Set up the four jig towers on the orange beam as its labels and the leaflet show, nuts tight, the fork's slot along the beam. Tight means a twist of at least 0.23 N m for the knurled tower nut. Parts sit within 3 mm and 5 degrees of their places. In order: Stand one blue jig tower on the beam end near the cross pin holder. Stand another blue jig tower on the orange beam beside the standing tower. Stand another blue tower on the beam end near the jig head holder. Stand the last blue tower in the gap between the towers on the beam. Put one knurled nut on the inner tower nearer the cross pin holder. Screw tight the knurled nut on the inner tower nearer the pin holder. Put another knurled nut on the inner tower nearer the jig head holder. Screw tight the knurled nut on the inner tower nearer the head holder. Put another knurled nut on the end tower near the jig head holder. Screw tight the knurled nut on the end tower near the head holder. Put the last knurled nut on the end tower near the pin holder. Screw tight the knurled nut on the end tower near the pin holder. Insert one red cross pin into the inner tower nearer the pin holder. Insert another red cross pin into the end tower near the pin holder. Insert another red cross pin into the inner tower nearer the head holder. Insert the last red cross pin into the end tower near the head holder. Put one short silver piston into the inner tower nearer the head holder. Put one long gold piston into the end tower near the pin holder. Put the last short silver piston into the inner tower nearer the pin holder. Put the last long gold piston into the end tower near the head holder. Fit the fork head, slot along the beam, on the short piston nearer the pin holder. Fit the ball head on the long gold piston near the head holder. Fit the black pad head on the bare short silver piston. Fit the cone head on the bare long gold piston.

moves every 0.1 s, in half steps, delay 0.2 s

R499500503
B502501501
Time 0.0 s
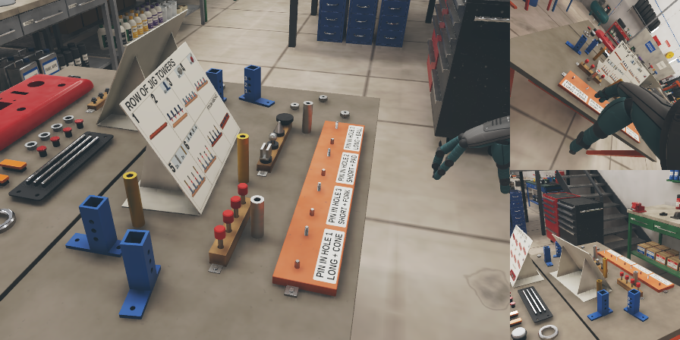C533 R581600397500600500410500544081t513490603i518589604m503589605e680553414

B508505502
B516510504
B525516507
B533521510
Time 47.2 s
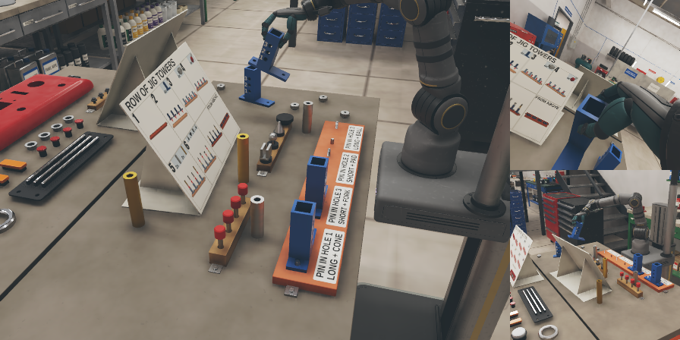C533 R510596567456587477411462526034t514513605i517560605m503560605e588556504

hold
hold
hold
R500496500
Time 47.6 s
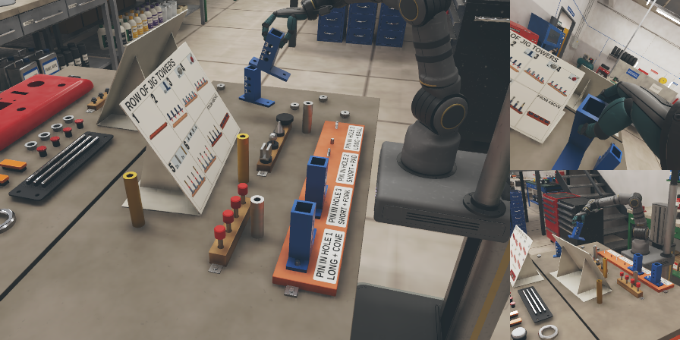C533 R510596567457587477411463526034t513513605i517560605m503560605e588556504

R500496500501500502500
hold
hold
Rt500531490i500481494
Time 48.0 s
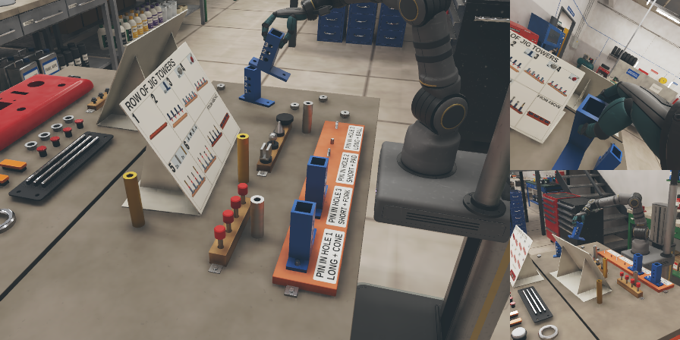C533 R509596567456587477411462526034t513513605i517560605m503560605e588556504

hold
R504494500502498499500
R517496490506484499500
R531496477511470496500
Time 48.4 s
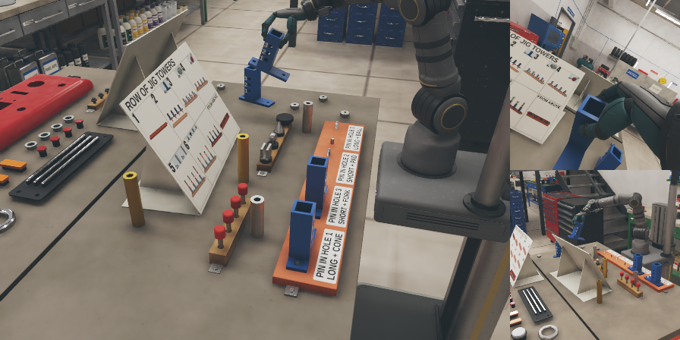C533 R509596567456587477411462526034t512513605i518560605m503560606e588556504

R542498468516460495500
R547498465519454493500
R549498464519454493500
R549498464518452492500t504531490e506498503
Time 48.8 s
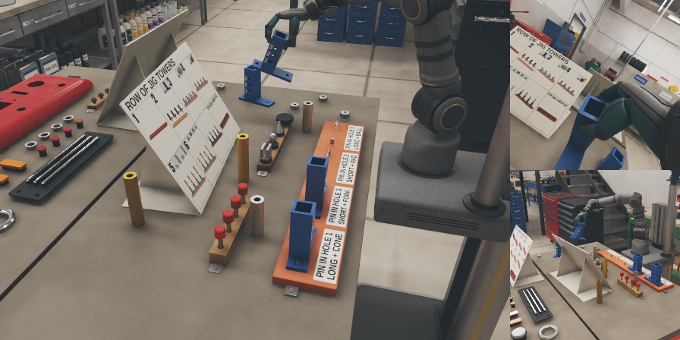C533 R514597563462589476408463509034t511513604i518560605m504560606e591555505

R548498463517452493500
R548498463517452493500
R548500463519452493500
R548500463519452493500
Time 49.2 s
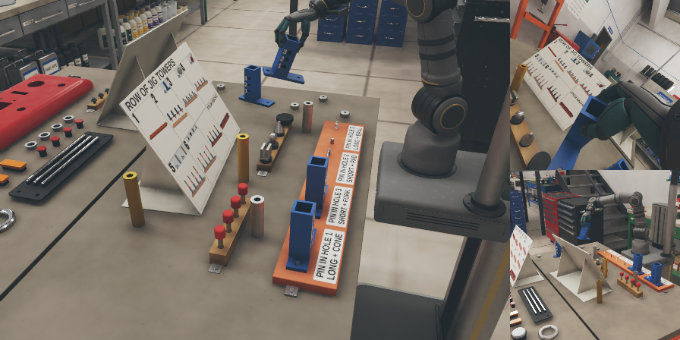C533 R522598557472593477407468481034t512513604i518560605m504560606e593555506

R548502463519454493500
R548504463518454492500
R549506462518452492500
R548506460517452493500
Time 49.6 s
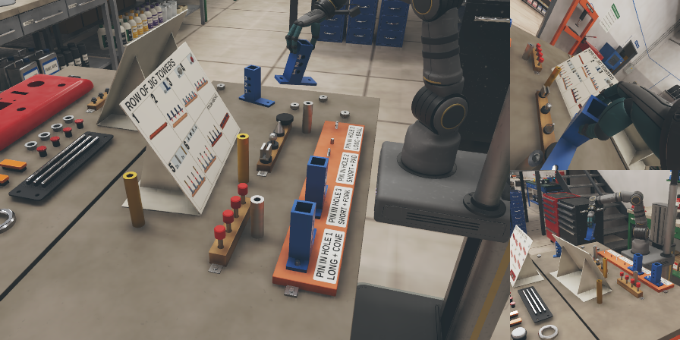C533 R530599551482596481415475454034t512513604i518560605m504560606e598554507

R547508461517452493500
R547510461518454494500
R548516463519454493500
R548522463519454493500
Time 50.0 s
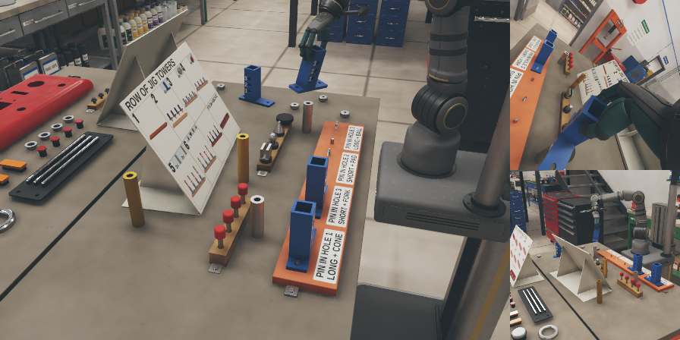C533 R538601544491599487430484431034t512513604i518560605m504561606e607553510

R547538461518454492500
R543554463517456493500t504532490m500490496
R538570466515460494500
R535578472513466495500
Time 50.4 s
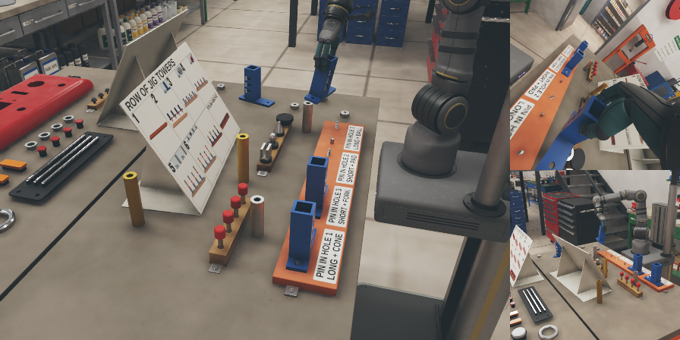C533 R546607538497600496450495414034t512514604i518560605m504561606e617554513

R528576477511472496500e510504508
R520568483508480498500e501502506
R513544490506488499500e498502504
R505520497e498500501
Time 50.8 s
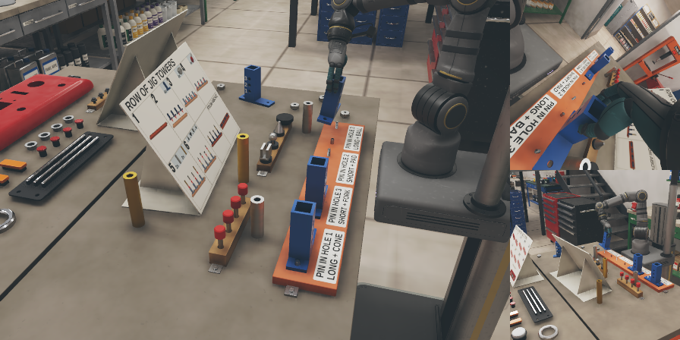C533 R551620534501600502467502406034t513513604i518560605m503560606e618554514

Re501500502
hold
hold
hold
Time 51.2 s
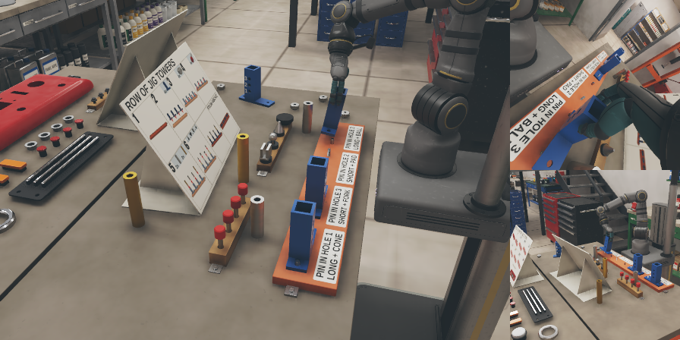C533 R553625533501600504471504404034t513513604i518560605m503560606e618554514

hold
hold
hold
R502498496
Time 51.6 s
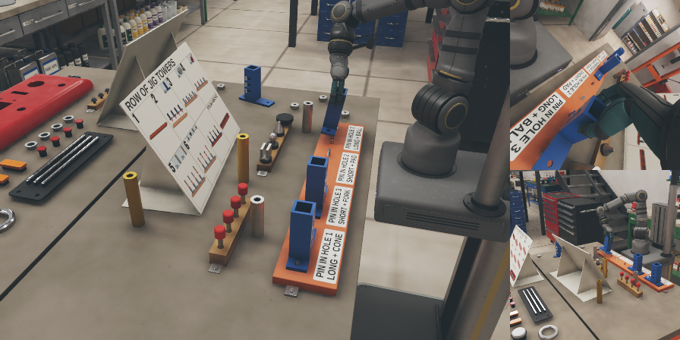C533 R553625533501600504471504404034t513513604i518560605m503560606e618554514

R505500492500498500500
R510502489
R512502488500496500500
R512500488
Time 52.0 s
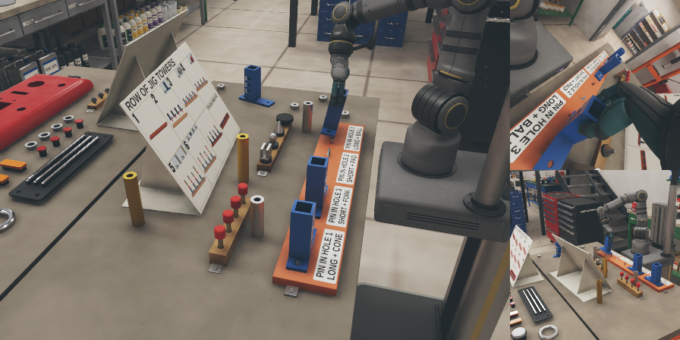C533 R553626532501600504471504404034t513513604i518560605m503560606e619554515

R510498489
hold
R503496498
hold
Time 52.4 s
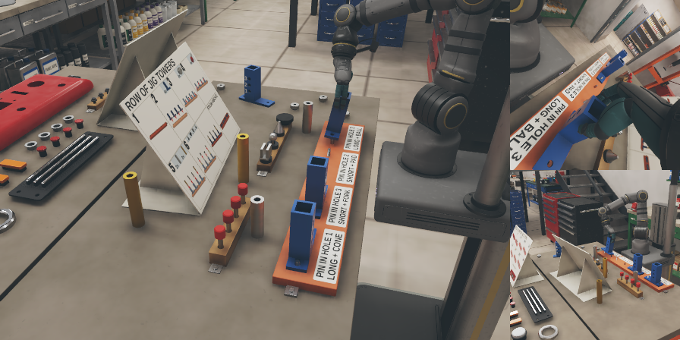C533 R555627530501600504472504404034t513513604i518560605m503560606e622555515

hold
hold
hold
hold
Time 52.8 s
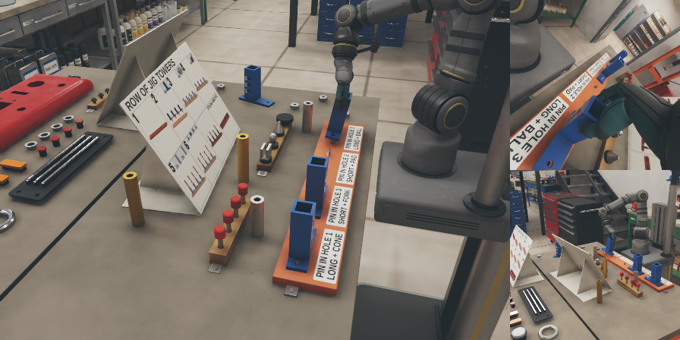C533 R555627530501600504472504404034t513513604i518560605m503560606e622555515

hold
R498498501500498500500
R497504499
R497512499
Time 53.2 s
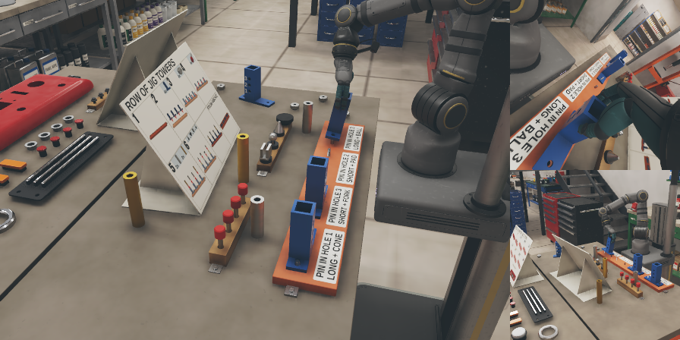C533 R555627530501600504473504404034t513513604i518560605m503560606e622555515

R498518501
R489524504503500501500
R481524507t502532491
R478516506
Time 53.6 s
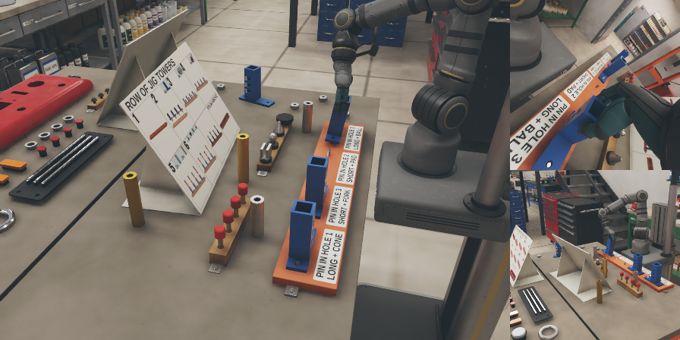C533 R555630530501600504473504404034t514513604i518560605m503560606e620555515

hold
hold
R499504498
Rt502533490i499484495m500493498
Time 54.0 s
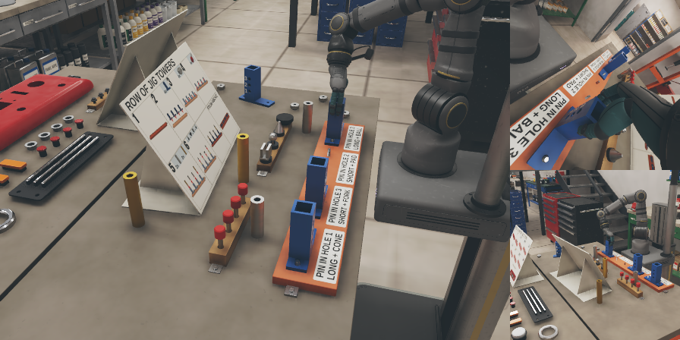C533 R552632531501600504473504404034t513512605i518558605m503559605e614554513

hold
R500506496t500517497i500492498m500496499
Rt501500500i501500500m501500500
R500504496499498498500t500499500i500501500m500501500
Rt501500500i500503500m500503500
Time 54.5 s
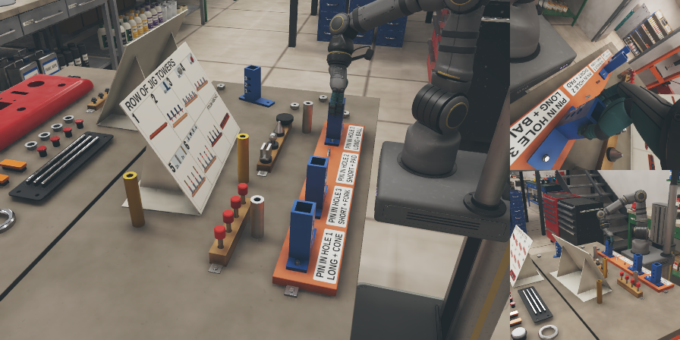C533 R553633531501600504473504404036t513509605i518558605m503558605e614554513

Rt500501500i500503500m500504500
R499500498t500501500i500504500m500504500
R499486498t500498499i500509500m500509500
R498460501500502500500t500494499i500514500m500513500
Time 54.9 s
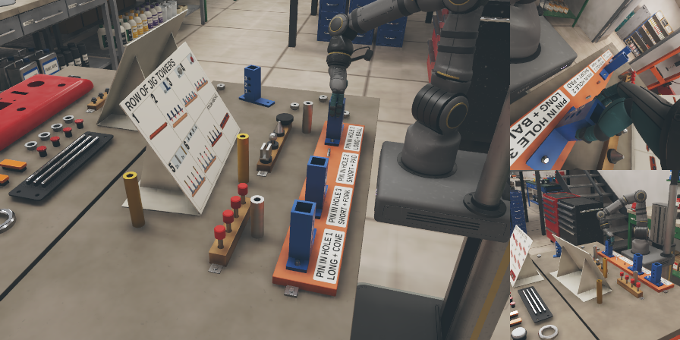C533 R553633531501600504474504404043t513506605i518561605m503562605e613554513

R492442510500508500500t500491499i500515500m500514500
R484438524500518500500m500510500
R471448538498528501500t500498500i500505500
R461458551498538501500t500502501
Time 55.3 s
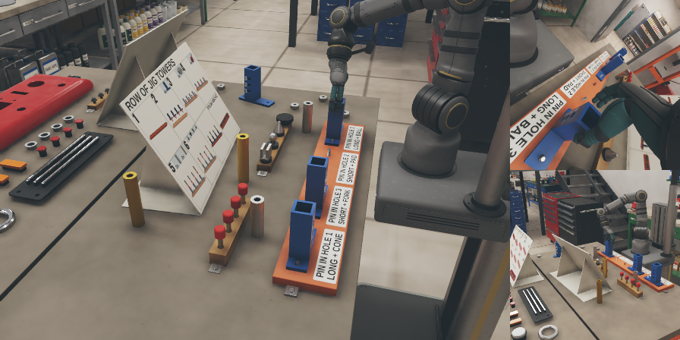C533 R552626532501600504470504405066t513498604i518577605m503577605e617554514

R452472563498546501500
R447484571500550500500
R444494575501552502500
R443500576501552502500
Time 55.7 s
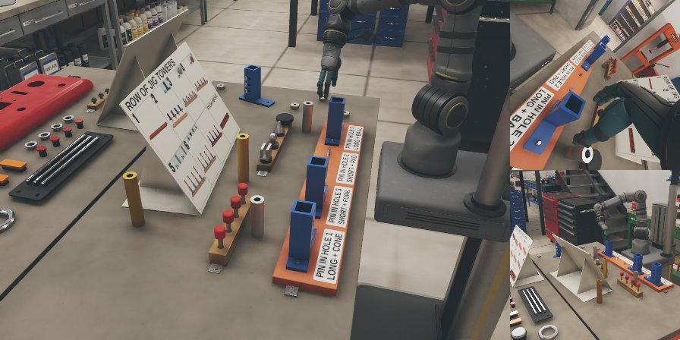C533 R545620541502600502449503414067t513499605i518578605m503578605e607553510

R444504578501550502500
R444506578501550502500
R444508578501550502500
R445506576501552502500e431532513
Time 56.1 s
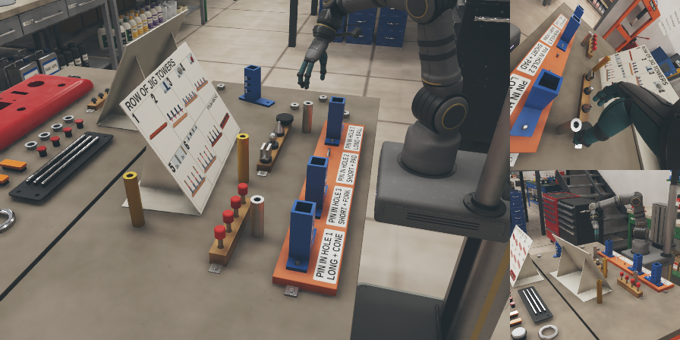C533 R536620553502600502426503433066t513500605i518578605m503578605e587556505

R445506576501552502500e437534516
R445506576499552503500e444534519
R443506576499552503500e450534522
R443504576499552503500e454532525
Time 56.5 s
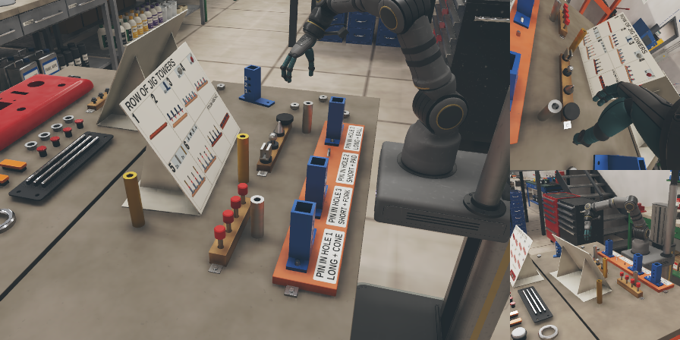C533 R527621566502600502410503457066t513500605i518578605m503578605e576562507

R443504576501552502500e459534524
R444504575502552503500e461534525
R445506576502552503500e462538527
R445504576502552503500
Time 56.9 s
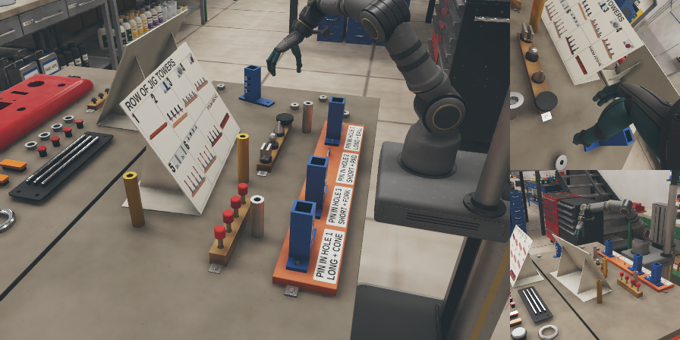C533 R518622578502600501401502484066t513500605i518578605m503578605e568568512

R445504576499552503500
R444504575499552503500
R444504575499552503500
R443504576501552502500
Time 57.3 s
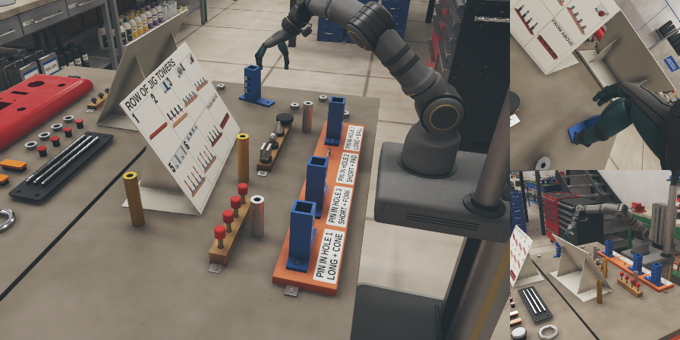C533 R509623591502600500401502514066t513500605i518578605m503578605e562575517

R444504578502552503500
R445506576502552503500
R451510566502546503500
R462518550501536502500
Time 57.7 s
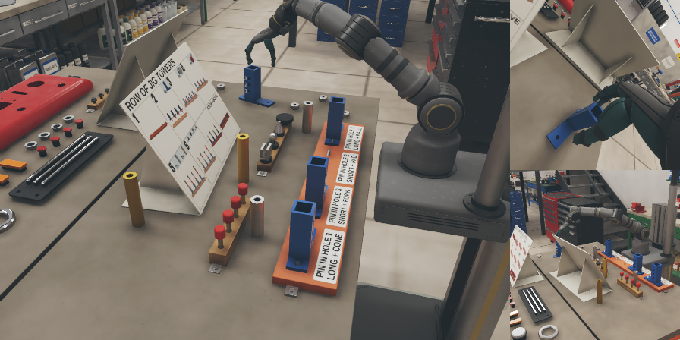C533 R500624603501600500409501541066t513500605i518578605m503578605e558584525

R477520532501522502500
R489514516
hold
R498500501501502502500
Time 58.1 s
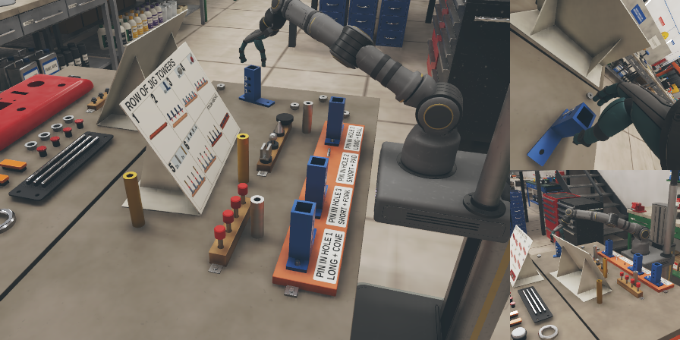C533 R495627610501600500417501555066t513500605i518578605m503578605e557590531

hold
R500498500
hold
hold
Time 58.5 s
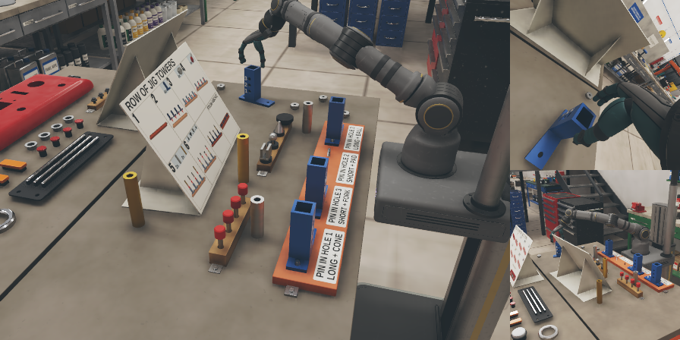C533 R495627610500600500417500556066t513500605i518578605m503578605e557590531

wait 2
R501530502t500505500i500492500m500494500
R501556502t500511500i500487500m500488500
R501566502t500511500i500486500m500488500e483518487
R500552500t500511500i500487500m500488500
R500530500t500510500i500489500m500488500
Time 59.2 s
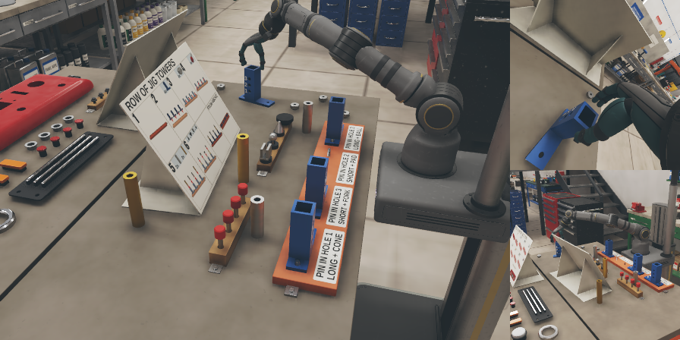C533 R495632610500600500417500556051t513506605i518569605m503571605e556592530

Rt500510500i500501500m500490500
Rt499500500i500499500m500500499
Rt501509498i499492498m500497498
Rt502520495i499484496m500493497
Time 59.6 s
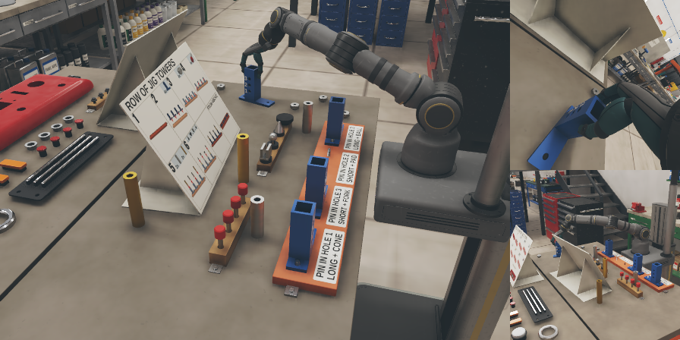C533 R494637610500600500417500556037t513514605i518563605m503562606e555593529

R503500501t503528491i499479494m500489497
R503490501t502527492
R503478501t502528491i500479494m501488497
R503458501
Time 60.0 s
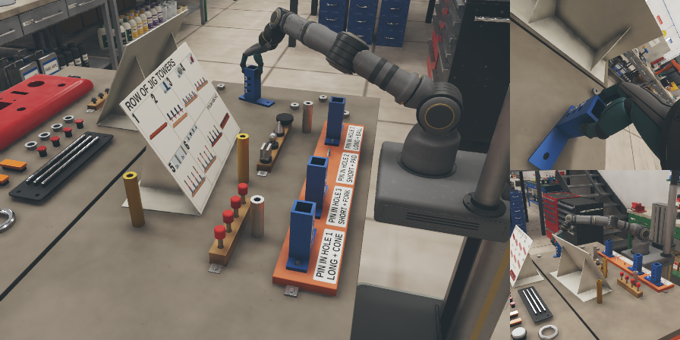C533 R494637610500600500417500556034t513516604i517562605m503563605e555593529

R500440500
R501446497
R502458499
R502476499
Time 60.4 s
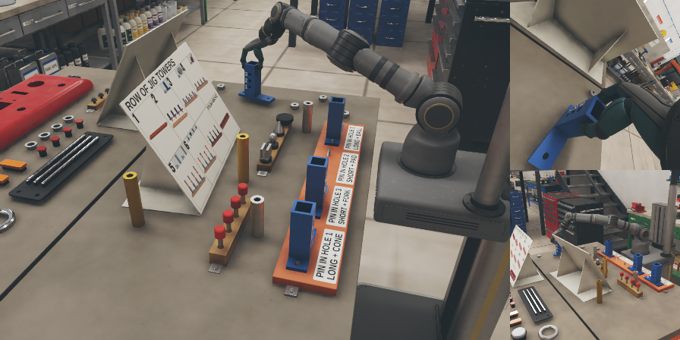C533 R494631610500600500417500556034t513514605i519561605m504562605e556591530

hold
hold
hold
Rt504530491
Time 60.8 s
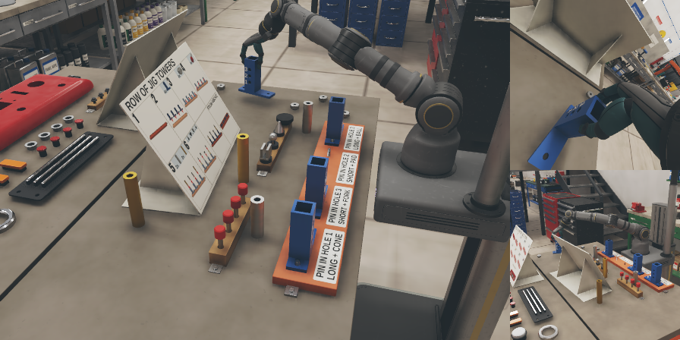C533 R494629610500600500417500556034t513514604i519561605m504562605e557591530

hold
R503492498
hold
hold
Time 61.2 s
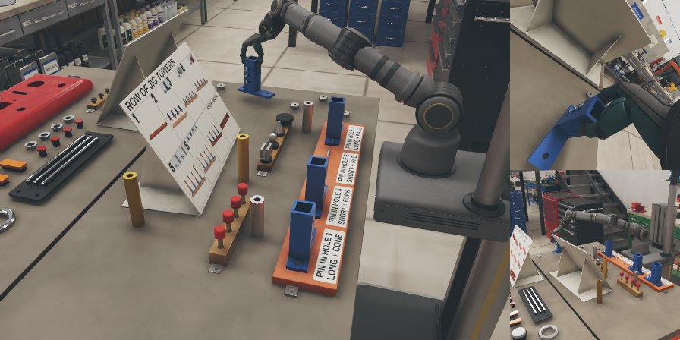C533 R495629610500600500417500556034t514514605i519561605m504561605e557591530

hold
hold
B496495500
B488488500
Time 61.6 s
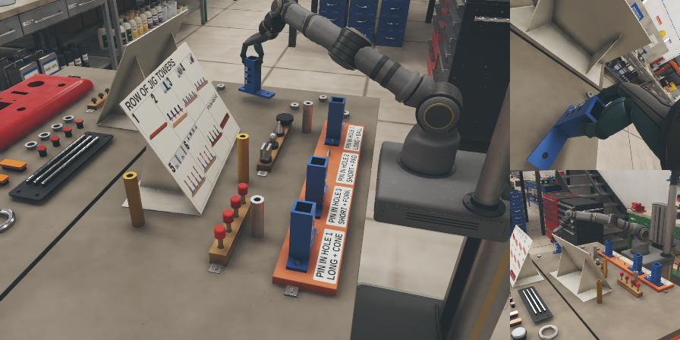C533 R495629610500600500417500556034t514514605i519561605m504561605e556591530

B479479500
B471471500
B465464500
B459458500
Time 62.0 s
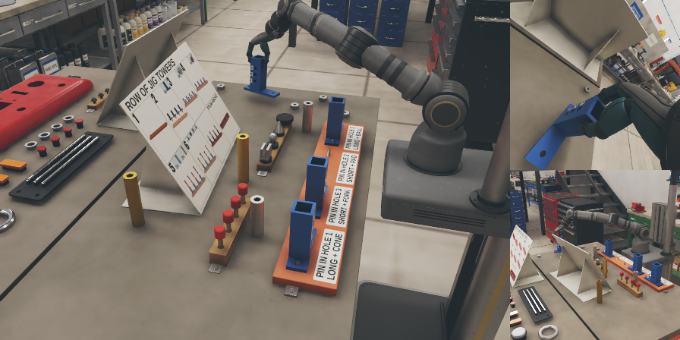C533 R504629615500600500417500556034t514514605i519561605m504561605e566590535

B455454500
R504494500 B453452500
B453452500
B454453500
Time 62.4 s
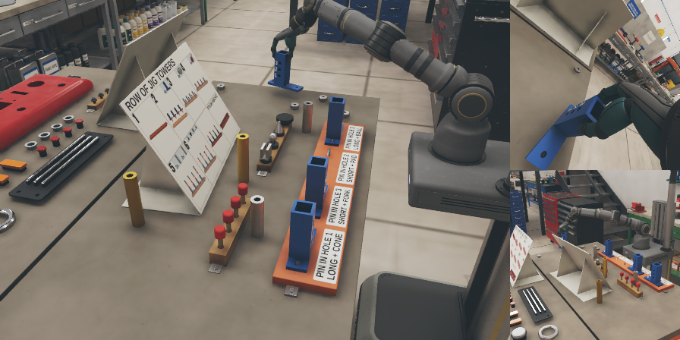C533 R527629628500600500417500556034t514514605i519561605m504561605e588591548

B457456500
B462461500
B468468500
B476475500
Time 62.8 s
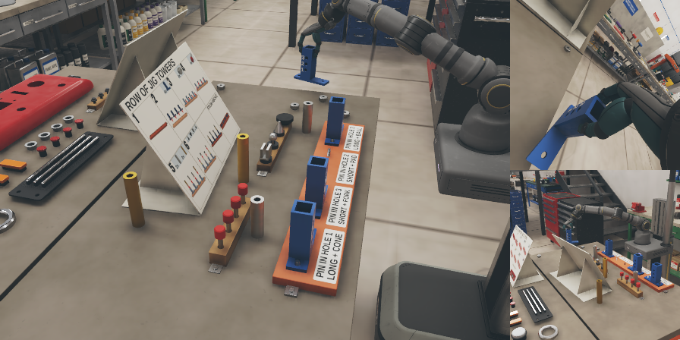C533 R549629641500600500417500556034t514514605i519561605m504561605e611591561

B484483500
hold
hold
hold
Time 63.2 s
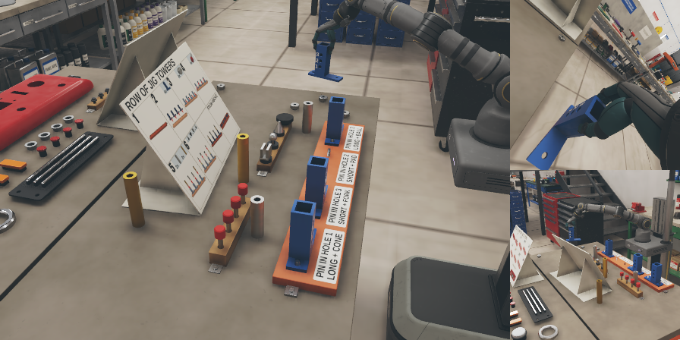C533 R559629647500600500417500556034t514514605i519561605m504561605e620591566

hold
hold
R501488486500496500500
R498484469500490500500
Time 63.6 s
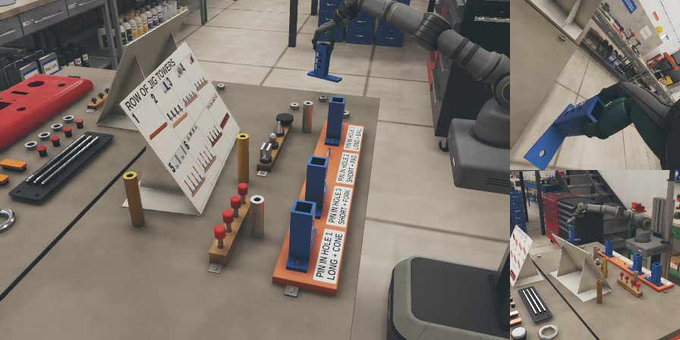C533 R558629646500600500417500556034t514514605i519561605m504561605e619591566

R494476443500482500500
R494470422500474500500
R493462397499466498500
R491456380499460498500e511448421
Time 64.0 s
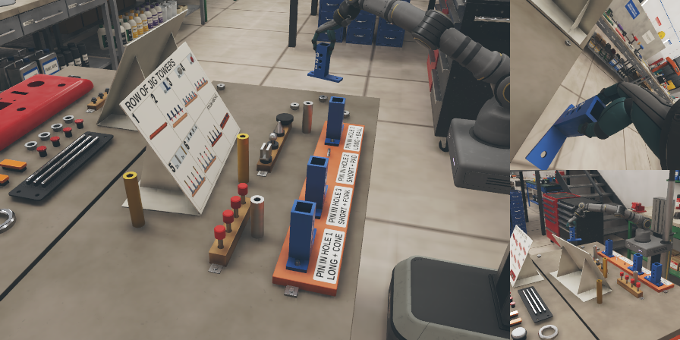C533 R557627639500600500413500549034t514514605i519561605m504561605e619586560

R490454369499458498500
R490452364499456498500
R490452364499456498500
R490452364499454498500
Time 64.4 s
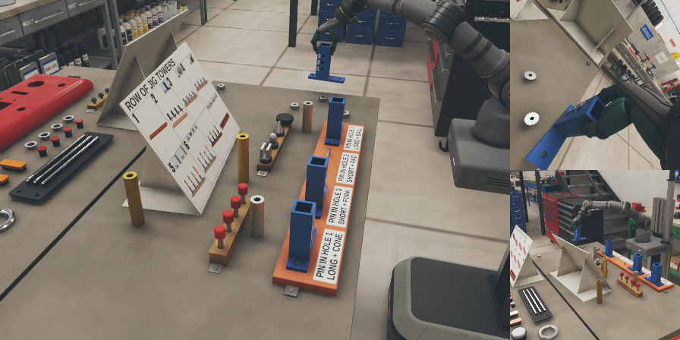C533 R555621619500600501404500528034t514514605i519561605m504561605e621578547

R490452364499454498500e534462440
R490452364499454498500e533468446
R490452364497454499500e534472452
R490452364498456501500e535472456
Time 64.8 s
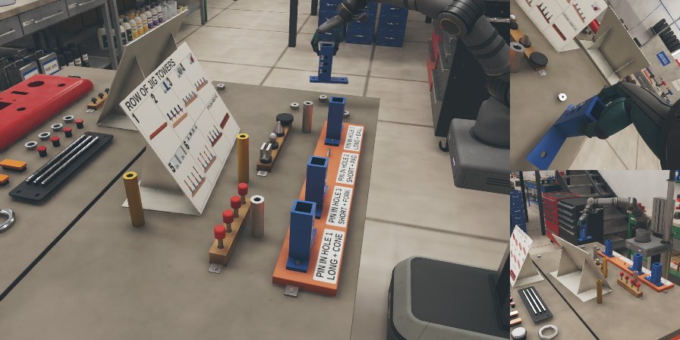C533 R552614597500600501400500502034t514514605i519561605m504561605e627571537

R490452364497454499500
R490452364500454500500
R491452366499454498500
R490452364500456500500
